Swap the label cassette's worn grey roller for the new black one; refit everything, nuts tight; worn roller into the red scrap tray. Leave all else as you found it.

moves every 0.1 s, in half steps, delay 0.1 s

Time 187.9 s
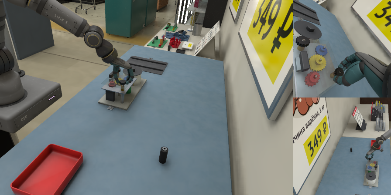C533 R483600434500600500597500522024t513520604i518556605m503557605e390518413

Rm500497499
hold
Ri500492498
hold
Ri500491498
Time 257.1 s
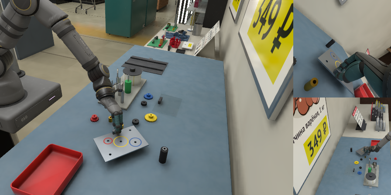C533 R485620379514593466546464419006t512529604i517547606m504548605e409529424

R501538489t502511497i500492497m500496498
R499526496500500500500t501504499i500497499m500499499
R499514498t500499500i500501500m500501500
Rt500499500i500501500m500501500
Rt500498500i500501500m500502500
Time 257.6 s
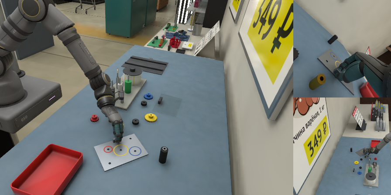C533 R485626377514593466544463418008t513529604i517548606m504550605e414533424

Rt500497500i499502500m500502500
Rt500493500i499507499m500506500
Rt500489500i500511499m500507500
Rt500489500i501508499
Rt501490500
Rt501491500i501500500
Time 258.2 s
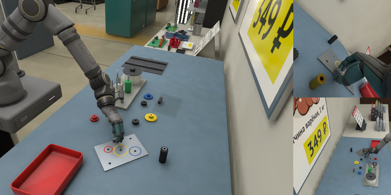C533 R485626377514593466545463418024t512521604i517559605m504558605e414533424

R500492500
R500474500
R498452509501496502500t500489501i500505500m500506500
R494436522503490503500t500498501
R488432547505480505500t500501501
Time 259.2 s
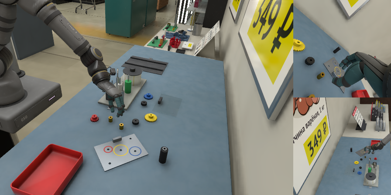C533 R481608395514596477566473430036t513515604i518563605m504564606e397521422

R479446603516456512500
R479446603516456512500
R478450601514456513500
R478456601512456513500
R478468601512456513500
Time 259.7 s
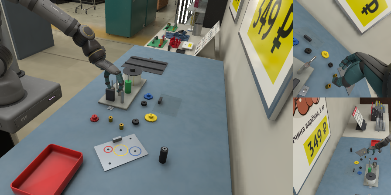C533 R477597417511599491587486453036t513515604i518563605m504564606e381516420

R480482601511456516500
R482498592509460516500
R485516581506464513500
R490530561505474509500
R494542537504484505500
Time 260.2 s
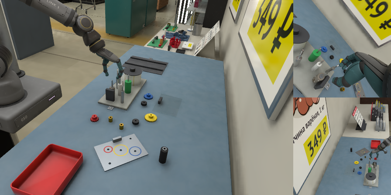C533 R473595436503600498597497477036t513515604i518563605m504564606e377515420

R497548518
R499552504
R500552500
R499552498501500502500
R499548498
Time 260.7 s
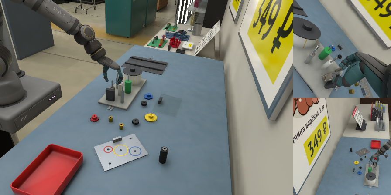C533 R472605441500600500599500484036t513515604i518563605m504564606e382516422

R499546498
R499536498t500505500i500495500m500494500
R499522498
R501510498i500495500
Rt500504500i500494500m500494500
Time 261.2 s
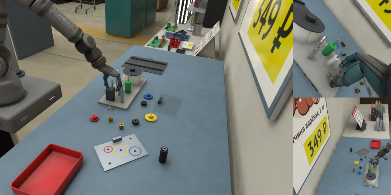C533 R471614441500600500599500484028t513519605i518559605m504559606e387518424

Rt499504500i500495500m500494500
Rt499504500i500494500m500494500
Rt500505500i500494500m500494500
Rt500499500i500498500m500494500
Rt501505499i500497499m500498499
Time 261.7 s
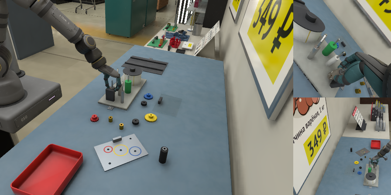C533 R472614441500600500599500484019t513521605i518553606m504552606e388518424

Rt501511497i500495498m500498498
Rt501515496i499493498
Rt500511497i499495498
Rt500511498i499493498m500496499
Ri500492498
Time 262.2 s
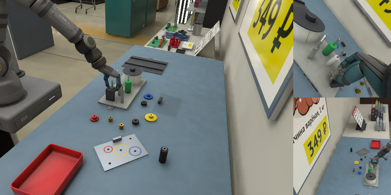C533 R472614441500600500599500484017t513523604i517553606m504552605e388518424

R499496498t501511497
R499478498t501512497m500496498
R499458498
R499434498i499491497
R499418498
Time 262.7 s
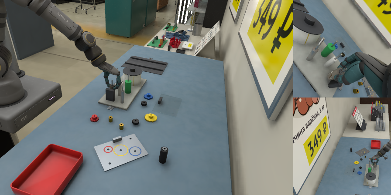C533 R472610441500600500599500484017t513523605i518553606m503552605e386517423

R499410498t501514496i499490497m500495498
R499408498
R498410494
R496416485500502500500
R486442458500516500500
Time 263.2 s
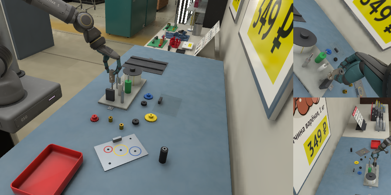C533 R471594441500600500599500484016t513523605i517552606m503551605e377515420

R477474430500530500500
R469502403500540500500
R465518389500544500500
R463524382500546500500
R461526380500548500500
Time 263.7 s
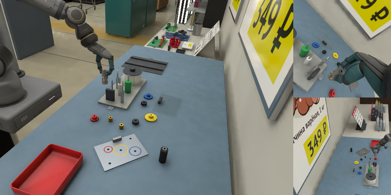C533 R466588424500600500592500462016t513523605i517552606m503551605e369514417

R461526380499548502500
R461526382499548502500
R461526382498548501500
R461526382500548500500
R461524380500548500500
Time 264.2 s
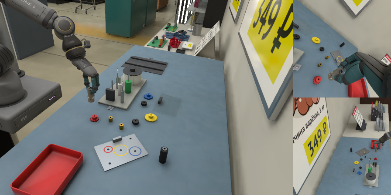C533 R458594399500600500573500432016t513523605i517552606m503551605e365515416

R461526380500548500500
R461526380498548501500
R461526382498548501500
R463524382498548501500
R461524382500548500500
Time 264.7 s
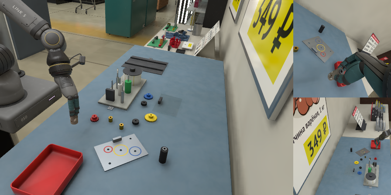C533 R450599377500600500548500413016t513523605i517552606m503551605e368514416

R462524384500546500500
R464524392500542500500
R472522412498534501500
R480520435498526501500
R490512463
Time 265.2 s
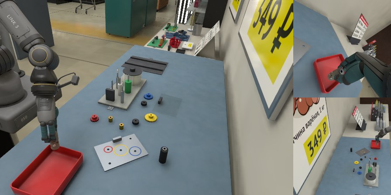C533 R442605352500600501516501401016t513523605i517552606m503551605e378515412

hold
R499502496500502500500
hold
R500500500t500514496i500490496
hold
hold
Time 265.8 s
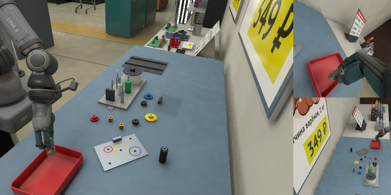C533 R441606349500600500511500401016t512523605i517552606m503551605e380516411

hold
hold
hold
hold
R500514500
R502528501
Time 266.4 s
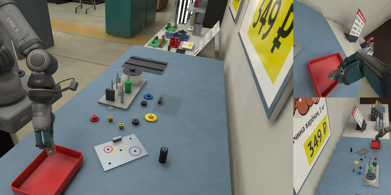C533 R441606349500600500511500401016t512523605i518552605m503552605e380516411

R502540501501500498500
R502542501e531506500
R500542500
R500536500t501511497i499493498m501497499
R499524498t500504499i500497499m500499499
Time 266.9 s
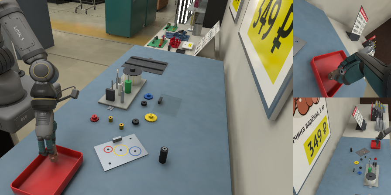C533 R441614349501600501512501401016t512523605i518552605m503552605e385517410

R501514498t500499500i500501500m500501500
Rt500499500i500501500
Rt500498500i500502500m500502500
Rt500498500i500502500m500503500
R500500500t500495500i500506500m500508500
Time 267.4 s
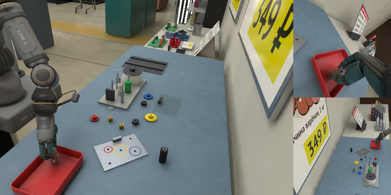C533 R441617349501600501511501401021t511521605i518554605m503554605e388518410

Rt501493500i500509500m500510500
Rt501495500i500508500
hold
hold
R500482500
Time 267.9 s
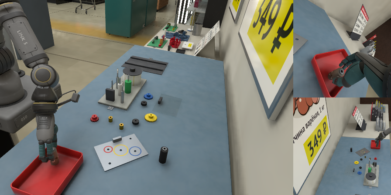C533 R441617349501600501511501401036t512515605i518563605m503564605e388518410

R504462499t501500500
R517446502499496498500
R536444503499490498500
R569460508495482497500
R598480510493474498500
